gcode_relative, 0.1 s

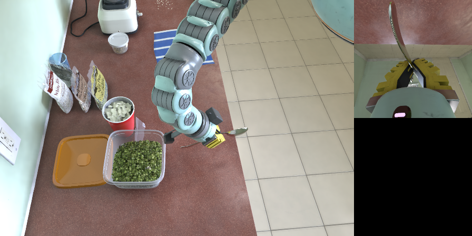R 161 357 136, -29 -49 -82, 86 -51 0, 0. Camera -25 715 802, 37 -42 -83, -76 -65 -2

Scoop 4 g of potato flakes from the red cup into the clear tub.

G91 G1 X0.5 Y0.5 Z2.3
